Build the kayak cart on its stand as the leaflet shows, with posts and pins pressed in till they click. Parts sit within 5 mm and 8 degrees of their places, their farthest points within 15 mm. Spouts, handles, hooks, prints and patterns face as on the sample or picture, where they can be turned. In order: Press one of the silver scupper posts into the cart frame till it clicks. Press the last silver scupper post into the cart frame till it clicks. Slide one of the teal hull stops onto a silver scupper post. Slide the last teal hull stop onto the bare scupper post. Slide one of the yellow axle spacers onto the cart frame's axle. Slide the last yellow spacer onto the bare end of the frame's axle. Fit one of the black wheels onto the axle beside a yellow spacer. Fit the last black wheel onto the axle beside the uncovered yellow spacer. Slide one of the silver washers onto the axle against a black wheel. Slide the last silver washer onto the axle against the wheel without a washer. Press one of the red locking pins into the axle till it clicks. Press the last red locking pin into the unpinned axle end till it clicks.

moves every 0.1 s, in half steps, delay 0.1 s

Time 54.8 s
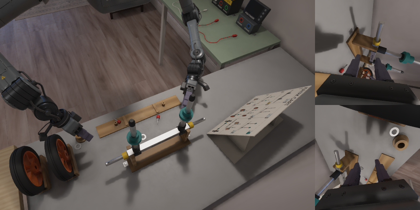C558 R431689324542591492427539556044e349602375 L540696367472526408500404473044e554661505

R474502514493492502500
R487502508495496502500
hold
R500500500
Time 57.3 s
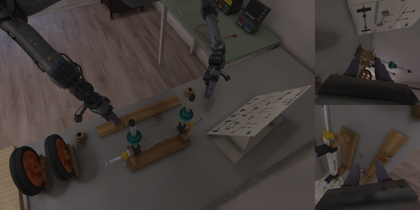C558 R457690342540591490421540545044e376597393 L574696384474526407500404473044e584661522

R447484483479480505500 L565500539
R437482481478478507500 L575502545
R434482478476476508500 L581502547
R434480478475476510500 L578498544
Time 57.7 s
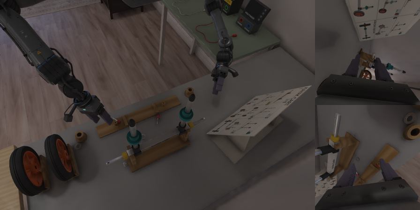C558 R444686338538591481413542525070e370588400 L590696394474527407500404473044e593654530

R434480478475478510500 L571498539
R434480478475478510500 L555500531
R434480478476478513500 L540502523
R434480478478478513500 L526502516
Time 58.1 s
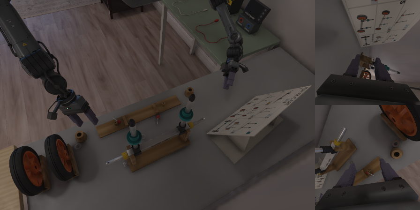C558 R430682333535589470407537501070e366579406 L604696402474527407500404472044e598649533

R434480478476476513500 L520500509
R435480478476476513500
R435482478477478515500 L502500501
R435480478477480515500
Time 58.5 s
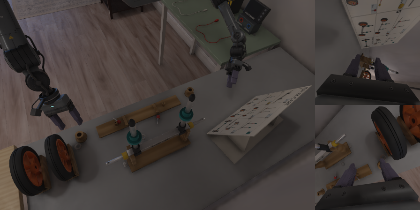C558 R415677328532586461406525478070e365571411 L607696404474527407500404472044e599648534

R435480478479480516500
R440484478479480516500e496486516
R445490476481482517500e496494511
R460500477484486513500
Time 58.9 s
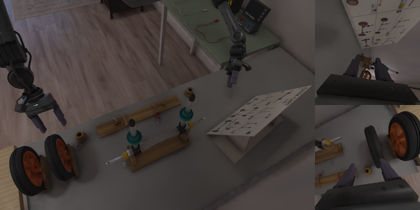C558 R401674323529583452408509461070e364568414 L607696404474526407500404473044e599648534

R474510478488490509500
R490516481494494504500
R499514487497498503500
R500508494
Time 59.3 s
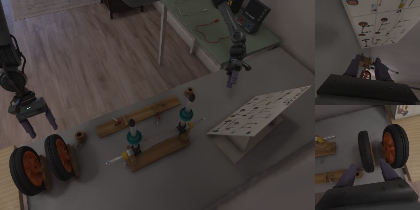C558 R397676319527581448411501454070e365570412 L607696404474527407500404472044e599648534

hold
hold
hold
R508514490
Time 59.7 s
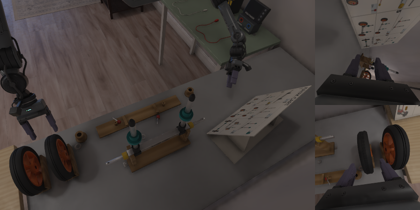C558 R396676319527581447411500454070e365571412 L607696404474526407500404473044e599648534

R515528482
R518536479
R516536478
R512532479
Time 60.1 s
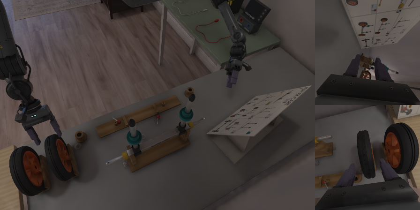C558 R400682315527581448411500454070e366576408 L607696404474527407500404473044e599648534

R509526482
R507520488
R505514493502500501500
R501506496
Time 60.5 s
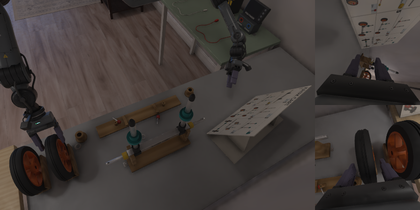C558 R402688311527581448411500454070e367583404 L607696404474527407500404472044e599648534

hold
hold
R502500501500500500460
R502500501500500500460
R500500500500500500460
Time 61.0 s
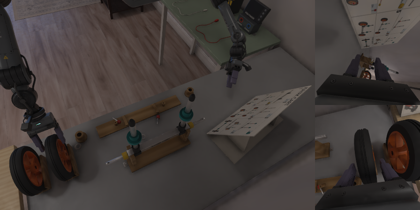C558 R402688311527581448411500454070e367583404 L607696404474527407500404473044e599648534

hold
hold
hold
hold
R500500500500500500460
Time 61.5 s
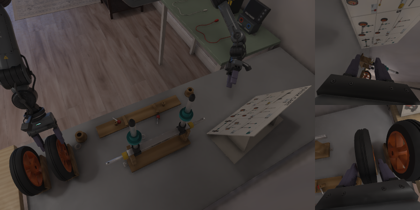C558 R402688311527581448411500454046e367583404 L607696404474527407500404473044e599648534

R500500500500500500460
R500500500500500500490
R500500500500500500490
R500500500500500500490
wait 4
R500480500
R500462500
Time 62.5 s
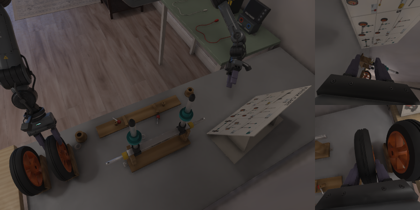C558 R401687312526582449411500454044e367582404 L607696404474527407500404472044e599648534

R502444494
R501436498
R499426502
R503428510494502498500
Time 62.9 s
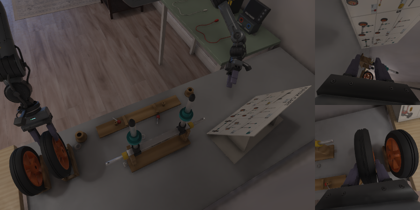C558 R402674312526582449411500454044e366575408 L607696404474527407500404472044e599648534

R515444535490510498500
R527470565487516500500
R541502579489516500500
R553524577490514498500e496494516
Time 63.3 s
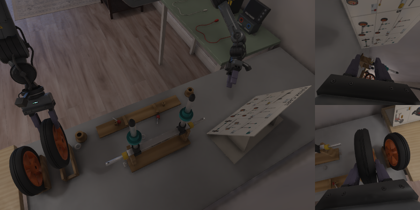C558 R407668324520578440407496464044e364565416 L607696404474527407500404472044e599648534

R569526568491510497500e497512503
R580518559492506497500
R589510554494502498500
R592506551494502498500
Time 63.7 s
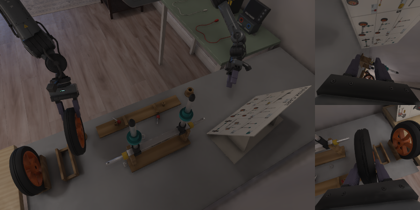C558 R424673338517574435405495470044e364569414 L607696404474527407500404472044e599648534

R593504549492502497500
R595502548494502498500
R596502546496502499500
R597498542494500498500
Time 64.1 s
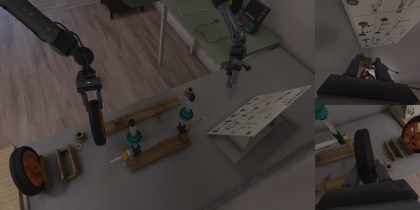C558 R442674348516572432404495472044e365577408 L607696404474527407500404472044e599648534

R597498542494500498500
R594498541494500498500
R584496533
R569496527
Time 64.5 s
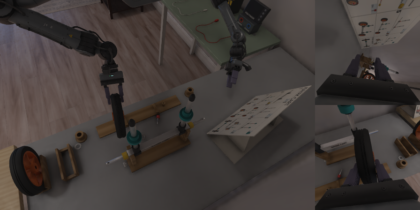C558 R463674357516569430404495473044e372595398 L607696404474527407500404472044e599648534

R562492523496500499500e538586484
R573492527496500499500e546612496
R588492534494500498500e566616494
R601492539e587606483
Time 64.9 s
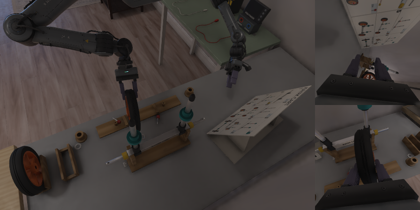C558 R481674365516568428404494474044e385622394 L607696404474527407500404472044e599648534

R604490536495500496500e602592478
R601492537495500496500e608576480
R601492539494498498500e615564483
R601494539494498498500e618548481
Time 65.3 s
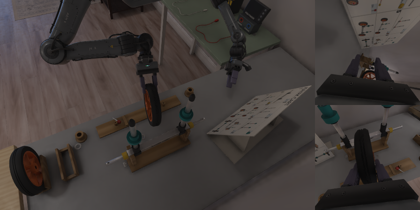C558 R503673373516566426404495474044e408640391 L607696404474527407500404472044e599648534

R601496537e619536484
R598496534494500498500e615528493
R594494535e611520500
R593494532494500498500e606512503
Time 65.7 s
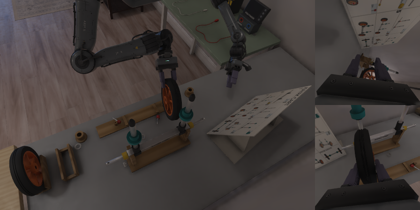C558 R522673380516564425403495474044e428646389 L607696404474527407500404473044e599648534

R591496529e602506506
R594496528494498498500e604498508
R599496526492500499500e607490511
R601498522492500499500e608484514
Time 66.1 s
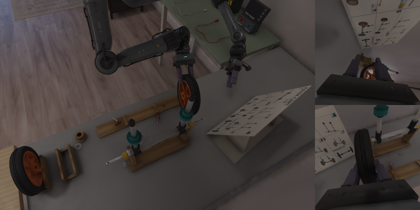C558 R546673387516561422403494475044e457648392 L607696404474527407500404473044e599648534

R600498518494500500500e601476516
R596500499491500501500e593466513
R593502479487502501500e590456510
R564506447486504503500e563456496
